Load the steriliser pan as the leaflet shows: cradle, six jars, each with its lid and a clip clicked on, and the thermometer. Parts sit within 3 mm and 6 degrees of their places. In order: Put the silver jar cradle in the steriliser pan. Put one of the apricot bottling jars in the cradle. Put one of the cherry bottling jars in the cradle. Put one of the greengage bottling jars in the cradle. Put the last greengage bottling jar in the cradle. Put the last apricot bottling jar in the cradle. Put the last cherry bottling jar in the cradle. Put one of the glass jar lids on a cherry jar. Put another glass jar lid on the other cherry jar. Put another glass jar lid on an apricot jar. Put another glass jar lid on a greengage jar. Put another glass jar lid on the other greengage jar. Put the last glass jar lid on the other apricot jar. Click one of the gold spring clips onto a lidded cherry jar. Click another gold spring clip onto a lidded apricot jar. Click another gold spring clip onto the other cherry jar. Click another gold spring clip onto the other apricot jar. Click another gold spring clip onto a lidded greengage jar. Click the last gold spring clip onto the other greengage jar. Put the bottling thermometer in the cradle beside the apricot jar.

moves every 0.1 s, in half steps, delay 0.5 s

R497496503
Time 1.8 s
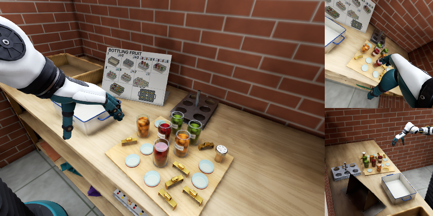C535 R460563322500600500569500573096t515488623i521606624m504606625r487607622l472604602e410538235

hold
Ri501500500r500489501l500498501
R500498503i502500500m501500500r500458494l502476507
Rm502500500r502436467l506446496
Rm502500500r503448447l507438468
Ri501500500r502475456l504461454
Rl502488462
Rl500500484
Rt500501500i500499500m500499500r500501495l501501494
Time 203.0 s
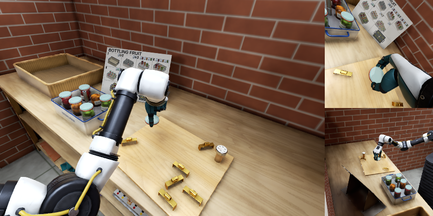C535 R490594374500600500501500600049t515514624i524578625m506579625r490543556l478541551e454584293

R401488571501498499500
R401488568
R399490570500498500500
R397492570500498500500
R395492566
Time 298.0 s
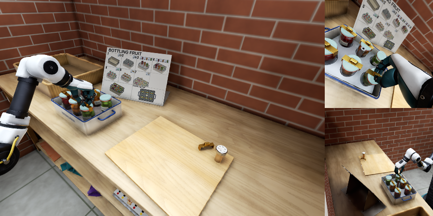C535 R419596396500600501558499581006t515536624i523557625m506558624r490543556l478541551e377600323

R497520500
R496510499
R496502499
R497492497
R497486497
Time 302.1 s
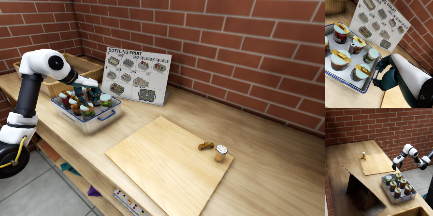C535 R432590386500600500553500585026t515526624i524568625m506568625r490540566l478539559e396599316

R595498427501484501500
R595498427503484500500
R596498429501486499500
R596498429500486500500
R596498429500486500500
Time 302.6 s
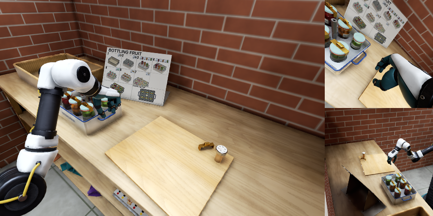C535 R456591369500600499541501591026t515526624i524568625m506568625r490540566l478539559e424594289

R596500429501484501500
R595500427503484500500
R593498429501484499500
R592498430500486497500
R581498439500488500500
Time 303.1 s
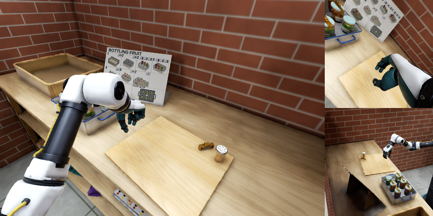C535 R480592351500600499529501596027t515526624i524568625m506568625r490540566l478539559e439577264

R564500451500490500500
R543498464499492499500
R524498476499494499500
R511498486
hold
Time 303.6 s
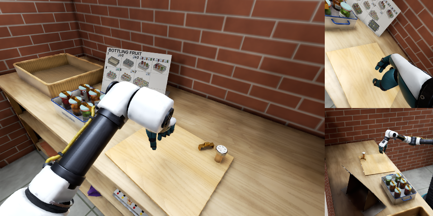C535 R504592334500600500516500599027t515526624i524568625m506568625r490540566l478539559e442569265

R496496496499500499500
hold
hold
hold
hold
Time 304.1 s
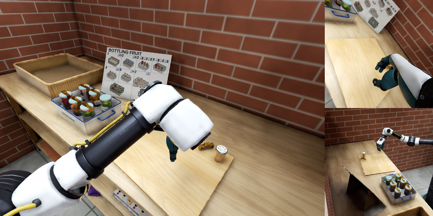C535 R513593327500600501511500599027t515526624i524568625m506568625r490540566l478539559e441564275

R493496499
R490496499
hold
hold
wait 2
B499497502
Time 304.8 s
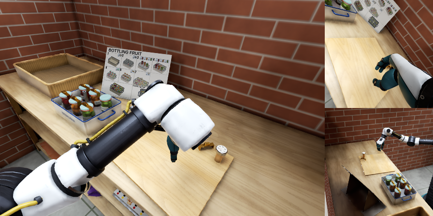C535 R513593327500600500511500599027t515526624i524568625m506568625r490540566l478539559e441565274

B498493504
B497487508
B496482511
R497498497 B494476515
B493472517
B492467520
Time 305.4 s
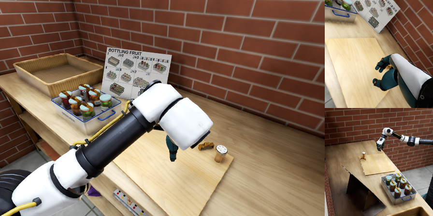C535 R513592328500600500511500599027t515526624i524568625m506568625r490540566l478539559e442565274

B491464522
B491460524
B490457526
B490455528
B489453529
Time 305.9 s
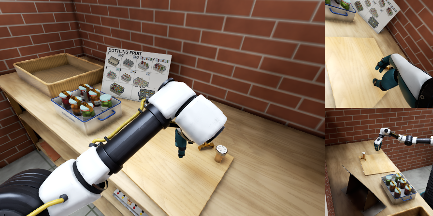C535 R521592332500600500505500600027t515526624i524568625m506568625r490540566l478539559e453565274

B489452530
B489452530
B489453529
B489453528
B489455527
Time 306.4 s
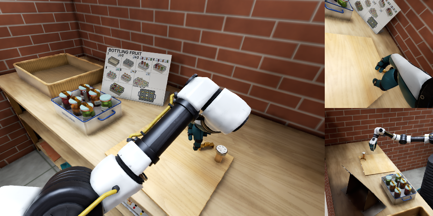C535 R533592341500600500496500600027t515526624i524568625m506568625r490540566l478539559e471565277

B490457526
B491461524
B492464523
B492468520
B493472517
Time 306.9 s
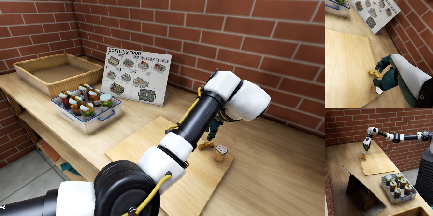C535 R546593352500600500486500599027t515526624i524568625m506568625r490540566l478539559e491565282

B494478514
B496483511
B497488508
B499493504
hold
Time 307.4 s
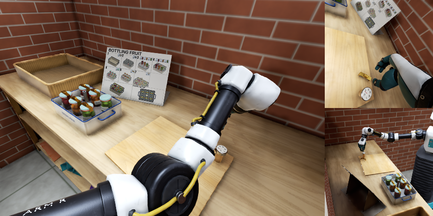C535 R555593361500600500478500598027t515526624i524568625m506568625r490540566l478539559e505565287

hold
hold
R496506493
R496518493
R494534492
